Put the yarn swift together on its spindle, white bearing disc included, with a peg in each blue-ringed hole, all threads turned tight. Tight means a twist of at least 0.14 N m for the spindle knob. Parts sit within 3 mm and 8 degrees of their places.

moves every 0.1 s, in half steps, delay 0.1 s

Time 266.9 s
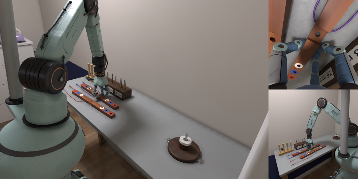C526 R453642507500600500573500568022t500471646i506512641m495513641e447502467

Ri489473485
R500496500i490472485m508473487
R500488500
R500480500t500538478i492472486m506472488
R500472500
R500466500i493471486m504472488
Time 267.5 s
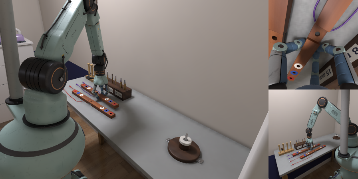C526 R453639507500600500573500568021t500470646i506512641m495512641e447499465

R500460500i494471486m503472489
R498464499
R498470499
R500484500
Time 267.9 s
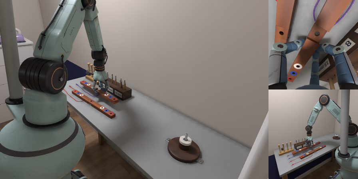C526 R453631507500600500573500568021t500470646i507511641m494511641e446495462

hold
Rt500540477i495471487m502472490
hold
R502498494
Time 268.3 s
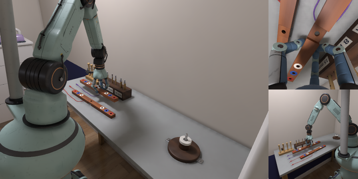C526 R453630507500600500573500568021t500470646i507511641m494511641e445494460

R515496478
R534492458
R551488436501500503500
R561484423
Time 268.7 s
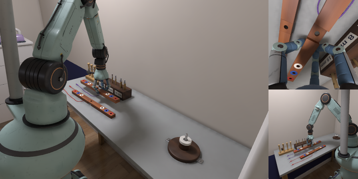C526 R458628501500600500573500568021t500470646i507511641m494511641e449490455

R567484419
R567484417
R569484418499500502500t500540475i495472487m501472490
R571484418
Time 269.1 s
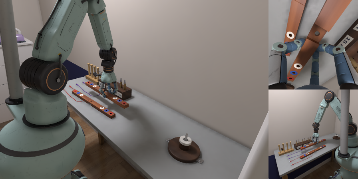C526 R471626485499600501573500568021t500470646i507511641m494511641e454486447

R571484418
R570484420
R572484421497500501500
R576484423
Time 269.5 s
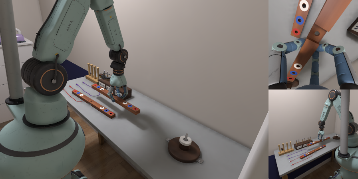C526 R488622465498600501573501568021t500470646i507511641m494511641e461482434

R576484423
R578484423500500500500
R577484425
R579486426499500502500
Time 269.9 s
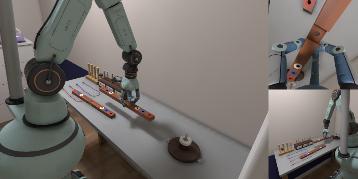C526 R503619450497600501573502568021t500470646i507511641m494511641e465481427

R578486428
R581484427
R583484427
R582484429
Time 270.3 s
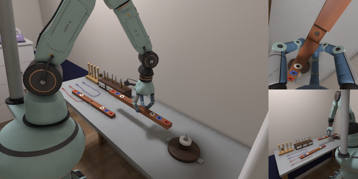C526 R522615431496600501573502568021t500470646i507511641m494511641e474483418

R584484430497500501500
R584484430
R584484430500500500500
R585484433500500500500
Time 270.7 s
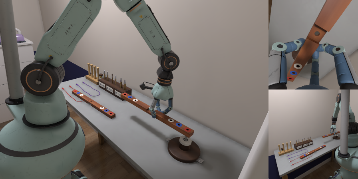C526 R540612416495600500573503568021t500470646i507511641m494511641e483488411

R584484434
R587484433
R587484433500500500500
R583490438
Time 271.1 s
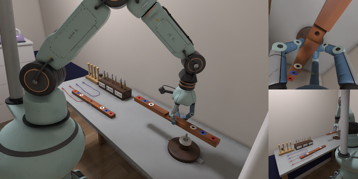C526 R557609403495600500573504568021t500470646i507511641m494511641e490494406

R563510454500500500500
R539532472
R518542488
R503538497
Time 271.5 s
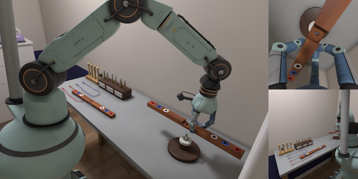C526 R570611392494600501573504568021t500470646i507511641m494511641e500504400

R499524502
hold
hold
hold
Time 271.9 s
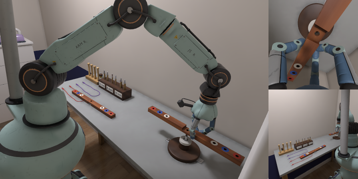C526 R571616392494600500573504568021t500470646i507511641m494511641e502507400

R500510500
R500522500
R502526501
R500522500501500498500
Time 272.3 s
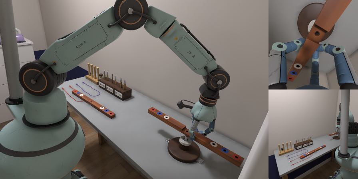C526 R571620392494600500573504568021t500470646i507511641m494511641e503509400

R500518500
R500518500
R500520500
R500520500
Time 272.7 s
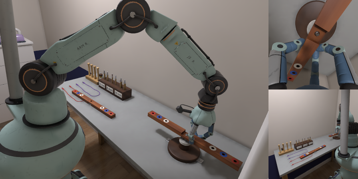C526 R571624392495600501573503568021t500470646i507511641m494511641e504511400

R500512500
hold
hold
Rt500532484i495479492m502479494
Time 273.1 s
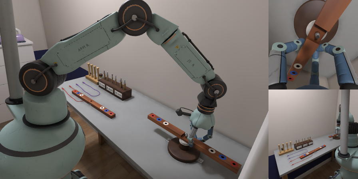C526 R571626392495600501573503568021t500470646i507511641m494511641e505511400

Rt500512496i497495498m502495499
Rt500499500i501500500m499500500
Rt500497500i503501500m497501500
Rt500495500i504502500m495502500
Rt500490500i520507503m480508503
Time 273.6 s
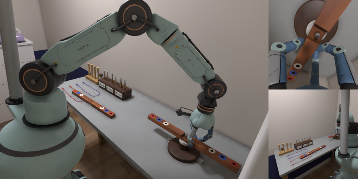C526 R571626392495600501573503568026t500466647i508512642m493513642e505511400

Rt500490500i522507504m477507504
Rt500497500i518504504m482504504
Rt500504500
Rt500506500m496500501
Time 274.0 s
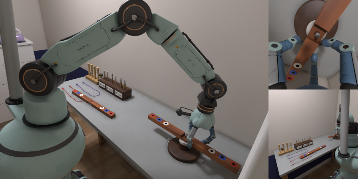C526 R571626392495600501573503568057t500457646i528518646m472519645e505511400

hold
R498500499i501500500
hold
R498498499
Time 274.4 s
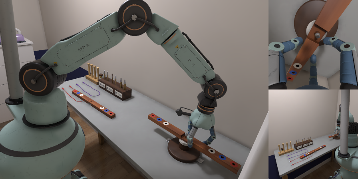C526 R571626392495600501573503568057t500463647i531518647m469518646e505511400

R500498500500498500500
R500496500
hold
hold
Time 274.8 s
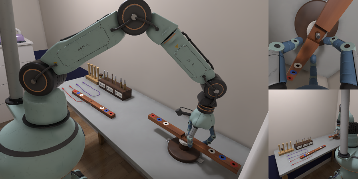C526 R571626392495600501572503569057t500463647i531518647m469518646e505511400

hold
R500478500t500495500i505503500m495503500
R497454503
R476444516
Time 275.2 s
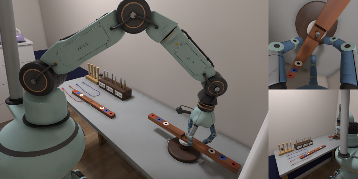C526 R571621392495600501573503569064t500460647i534520647m466520646e503508400

R453450533m498501500
R433466551500498500500
R418482560
R412494564500498500500
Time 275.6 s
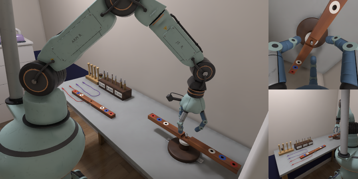C526 R557613402496600500572503569067t500458646i536521647m464521646e492495405

R412500564
R411502566500498500500
R412504564
R412504564
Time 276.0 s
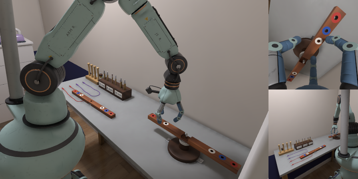C526 R538613416497600500571502570067t500458646i536521647m464521646e480487412

R414504565500498500500
R415504563
R412504564
R412504564
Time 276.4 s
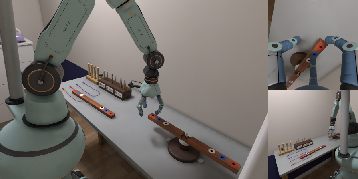C526 R519614431498600500570502571067t500458646i536521647m464521646e470481418

R412504564500498500500
R412504564
R412504564502498501500
R414504565502498501500
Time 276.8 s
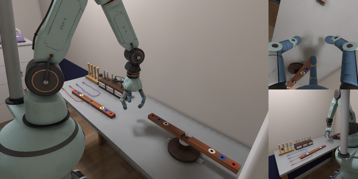C526 R499615445499600499570501572067t500458646i536521647m464521646e460478423

R414502565
R414502565502498501500
R412504564
R412506564500498500500
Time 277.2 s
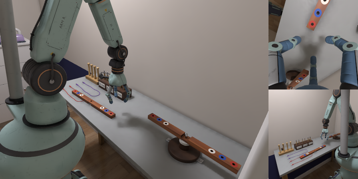C526 R480616459499600500569501573067t500458646i536521647m464521646e453477428

R414508565
R416512566
R417520564502498501500
R423534560
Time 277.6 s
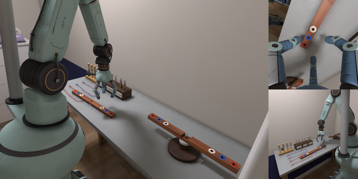C526 R461619473500600499568501574067t500458646i536521647m464521646e447478436

R431548554
R456554536502500501500
R480550518
R493530506
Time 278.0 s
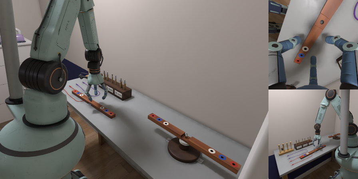C526 R451629481500600500567500574067t500458646i536521647m464521646e446485449

hold
hold
hold
R501518503t500502500i497498500m503498500
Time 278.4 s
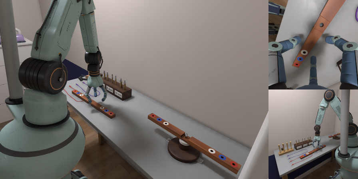C526 R450630481500600500567500574067t500458646i536521647m464521646e446486450

R502534505500502500500t500507499i491495498m509495499
R502540505498504499500t500503500i496498500m504497500
R501538503t500510498i489493497m511493497
R500532500t500508501i493496501m506496501
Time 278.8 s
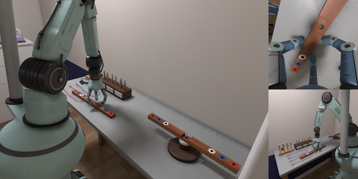C526 R451637482500600499569501573056t500463646i530518646m470518646e447490456

R500524500t500511501i491495501m509495501
Rt500503501i492496501m507495501
R500504500t500505498i495496498m505496498
Rt500519491i481487488m520487488
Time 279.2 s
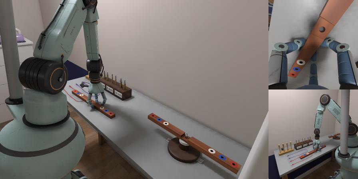C526 R451641482500600499569500573039t500469647i521513647m478514647e449494460

Rt500532483i469480476m532479476
Rt500535480i469478474m531478474
Rt500538479i478477481m521477482
Rt500537479i486477486m513477487
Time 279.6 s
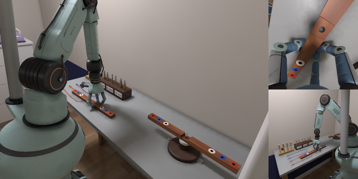C526 R451642482500600499569500573022t500471646i506513639m494513639e449495460

Rt500536481i486476486m512476487
Rt500536480i487475485m512475486
hold
Ri488474485m510475486
hold
Rt500537479i490473485m509474486
Ri491473486m508474487
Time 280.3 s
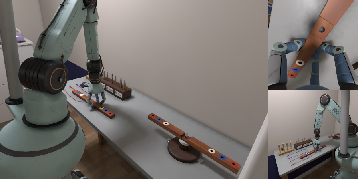C526 R451642482500600500569500573022t500471646i506512641m494512641e449495460

R500494500
R500488500i493472487m506473488
R500480500
R500474500t500538478i494472487m504473489
R500466500i495472487m503473489
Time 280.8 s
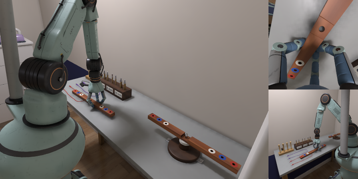C526 R451638482500600500569500573021t500470646i506511641m494511641e448491457

R498460499
R498464499
R500472500
R500484500
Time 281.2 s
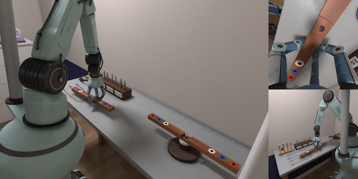C526 R450631482500600500569500573021t500470646i506511641m494511641e446487452

Ri496472488m502473490
hold
R500500500502502501500
hold
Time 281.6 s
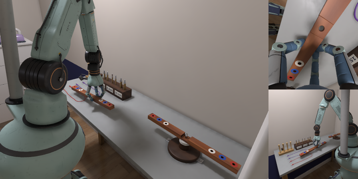C526 R450629482500600500569500573021t500469646i506511641m494511641e445486450

hold
R516482491500492500500
R533468481499486502500
R557466465501478503500t500539477
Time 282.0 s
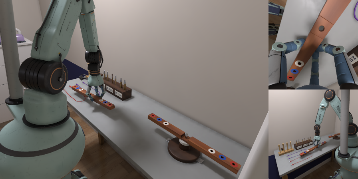C526 R452628481500600500568500574021t500469646i506511641m494511641e446485448

R577472453501470503500
R588476447499468502500
R590482445499468502500
R590486445500466500500
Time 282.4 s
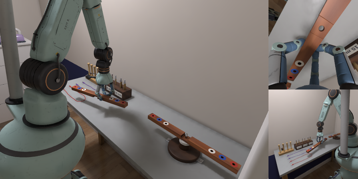C526 R470621470498600500549501587021t500469646i506511641m494511641e453480436

R590488445500466500500t500540476m501473491
R590488445499466502500
R593488444497466501500
R593490444498468499500
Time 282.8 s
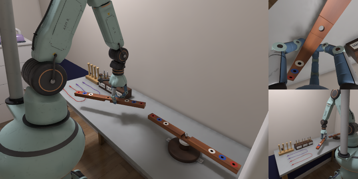C526 R489619458497600500525501597021t500469646i506511641m494511641e460480429

R590490445500468500500
R591490444500466500500
R593488444498466499500
R593488444497466501500
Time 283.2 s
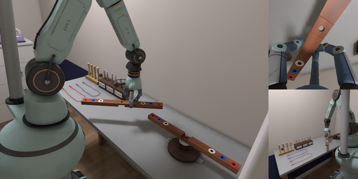C526 R507617447496600500504501600021t500469646i506511641m494511641e466481425

R592490446497466501500
R593490444498466499500
R593490444498468499500
R593490444497468501500
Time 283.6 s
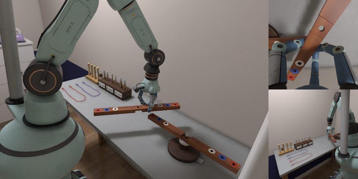C526 R527614435496600498479501598021t500469646i506511641m494511641e475485421

R590490445497466501500
R590490445498466499500
R590492445498468499500
R590496445498468499500
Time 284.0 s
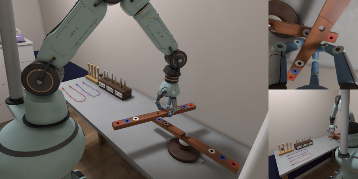C526 R549612421496600496452502588021t500469646i506511641m494511641e488493415

R590500447498468499500
R579512454498472499500
R560526463498480499500
R534536479498490499500
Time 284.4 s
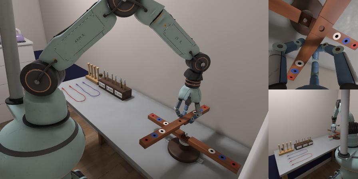C526 R566613412497600494436502576021t500469646i506511641m494511641e496501411

R510536496
R500522500499500497500
hold
hold
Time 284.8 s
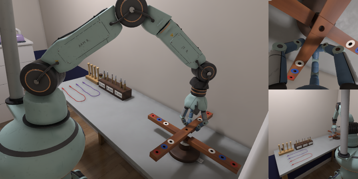C526 R570620409498600493432503573021t500469646i506511641m494511641e501506410

hold
R501500498
R501500496
R503500493
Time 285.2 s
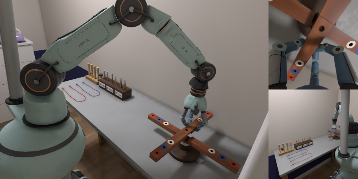C526 R570620408498600493432503573021t500469646i506511641m494511641e500506410

R503502493
R503508497501500503500
R502512501500500506500
R502514501500500511500
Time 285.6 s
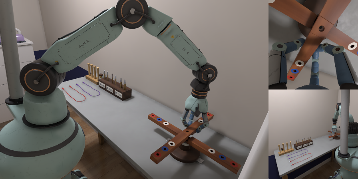C526 R571621407496600494432502573021t500469646i506511641m494511641e501508409

R502512501499500513500
hold
R500502500
hold
